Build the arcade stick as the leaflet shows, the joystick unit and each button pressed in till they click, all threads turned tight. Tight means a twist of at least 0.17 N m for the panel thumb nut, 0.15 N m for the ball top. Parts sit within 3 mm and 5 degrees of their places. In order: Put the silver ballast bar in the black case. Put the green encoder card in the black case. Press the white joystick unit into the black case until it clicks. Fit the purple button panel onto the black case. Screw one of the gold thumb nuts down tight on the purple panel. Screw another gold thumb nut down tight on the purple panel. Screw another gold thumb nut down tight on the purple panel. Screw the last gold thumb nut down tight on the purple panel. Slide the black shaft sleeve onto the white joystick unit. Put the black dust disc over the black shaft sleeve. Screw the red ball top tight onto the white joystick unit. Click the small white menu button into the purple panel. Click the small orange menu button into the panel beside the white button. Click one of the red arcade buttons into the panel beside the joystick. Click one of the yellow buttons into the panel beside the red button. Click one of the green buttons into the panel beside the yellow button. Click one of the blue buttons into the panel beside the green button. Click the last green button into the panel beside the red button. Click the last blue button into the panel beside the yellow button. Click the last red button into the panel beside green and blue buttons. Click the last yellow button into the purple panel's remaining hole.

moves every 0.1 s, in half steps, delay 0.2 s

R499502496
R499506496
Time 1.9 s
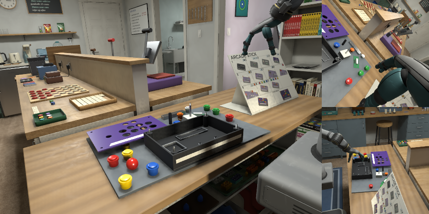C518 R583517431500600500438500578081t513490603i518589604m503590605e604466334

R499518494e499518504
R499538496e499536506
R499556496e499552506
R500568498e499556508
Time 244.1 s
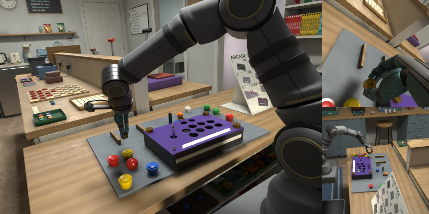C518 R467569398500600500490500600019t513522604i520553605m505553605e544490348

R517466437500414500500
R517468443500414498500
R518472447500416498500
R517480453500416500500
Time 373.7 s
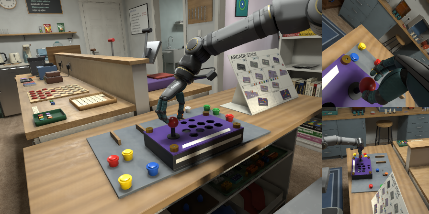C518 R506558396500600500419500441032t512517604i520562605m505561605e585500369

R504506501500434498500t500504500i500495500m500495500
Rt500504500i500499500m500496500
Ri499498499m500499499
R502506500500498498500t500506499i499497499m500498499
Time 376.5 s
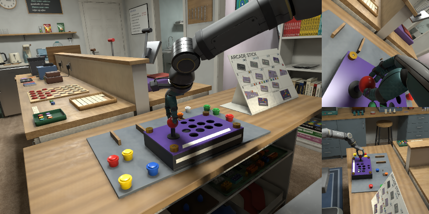C518 R506558396500600498500502600023t513521604i520557606m505556605e576489342

R500510500502630498500
R500510500502608498500t502506499i500497499m500497499
R502508500502572498500t501502500i500499500m500499500
R502504500502540500500t500499500i500501500m500501500
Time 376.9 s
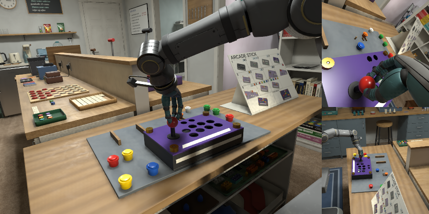C518 R506558396499600499567501574023t513521604i520557606m505556605e561499347

R502504500500518500500t500499500i500502500m500502500
Rt500498500i500502500m500502500
R500504502t501497500i500503500m500503500
Rt501496500i500503500m500504500
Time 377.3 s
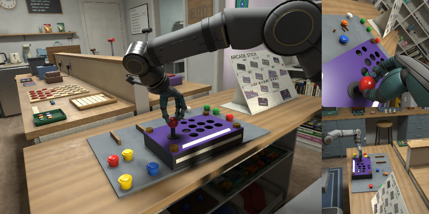C518 R506558396500600500583500556026t512519605i520558605m505557605e558503349

Rm500503500
Rt500499500i500502500
R502502502500494500500
R500502502500482500500t500501500
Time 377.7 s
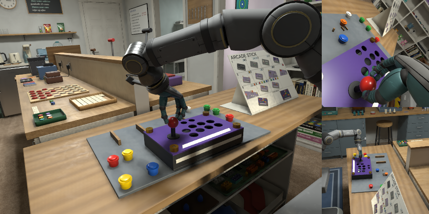C518 R506559396500600499583500555033t513516604i520562606m505561605e557503349

R500500502500464500500
R502500500500442500500
R502500500500416502500
R502502500500392502500i500499500
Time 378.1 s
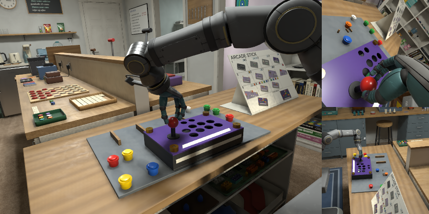C518 R506559396500600499574500567033t513517604i520562606m505561605e560500347

R502502500500374502500
R502502500502364500500
R502500500502364500500
R502500500502370502500
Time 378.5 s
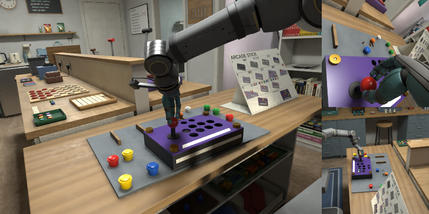C518 R506559396500600499520501598032t513517604i520561606m505561605e573490342

R502500500500382502500
R502502502500394502500
R502502502500404502500
R501500504500408502500
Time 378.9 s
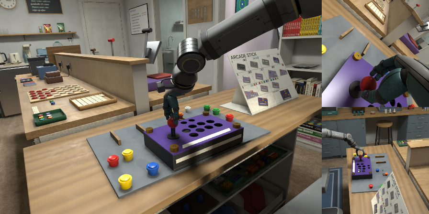C518 R506559396501600499455501589032t513517604i520561606m505561605e585485338

R501500504500410502500
R501500506500410502500
R499500504500410502500
R499500504501408504500
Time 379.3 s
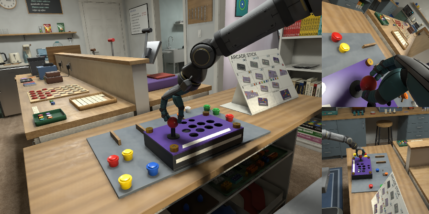C518 R507559396501600500418501557032t513517604i520561606m505562605e588485340

R498500502499402504500e508518568
R498500502498392502500
R500500502498380502500
R500500502498370502500
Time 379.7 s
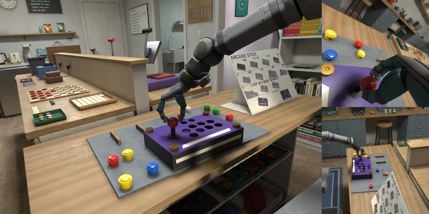C518 R506559396501600500400501509032t513517604i520561606m505562605e589487349

R502502502498362502500
R503502504498360502500
R503504504500368502500t500505500i500494500m500495500
R505506503500386500500
